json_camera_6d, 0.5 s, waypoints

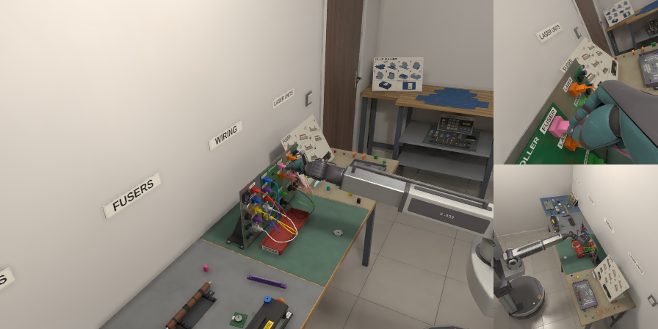R 188 12 1740, -78 21 59, 50 -37 79, 0, tips 13 46 122, 16 58 121, 6 39 80, -8 29 65, -17 31 58. Base. Camera 1964, -6 -88 -47
{"arm": {"position": [0.188, 0.012, 1.740], "rotation": [-0.382, -0.906, -0.180, 0.497, -0.366, 0.787], "gripper": 0.000, "thumb": [0.013, 0.046, 0.122], "index": [0.016, 0.058, 0.121], "middle": [0.006, 0.039, 0.080], "ring": [-0.008, 0.029, 0.065], "little": [-0.017, 0.031, 0.058]}, "base": [0.000, 0.000, 0.000]}

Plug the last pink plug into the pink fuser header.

{"arm": {"position": [0.183, 0.012, 1.745], "rotation": [-0.371, -0.913, -0.172, 0.506, -0.354, 0.787], "gripper": 0.000, "thumb": [0.018, 0.064, 0.114], "index": [0.018, 0.047, 0.118], "middle": [0.006, 0.037, 0.077], "ring": [-0.008, 0.029, 0.064], "little": [-0.016, 0.031, 0.058]}, "base": [0.000, 0.000, 0.000]}
